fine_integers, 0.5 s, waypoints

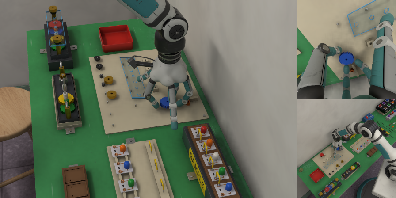R 647 -114 21, 1 0 -100, 99 -12 0, 50, tips 0 -33 147, 109 -35 133, 20 27 146, -19 27 147, -113 -36 129. Base. Camera 64 -922 904, 41 63 -66, 85 -53 1
64714,-11424,2092,23550,20776,89,5014,0,-3323,14657,10861,-3510,13309,1950,2657,14635,-1948,2667,14656,-11255,-3641,12941,0,0,0

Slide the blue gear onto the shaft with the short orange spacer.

64713,-11422,2095,23550,20777,84,3478,0,-2419,14657,11241,-3625,12926,1546,2051,14640,-1448,1996,14664,-11222,-3654,12975,-3,1,0
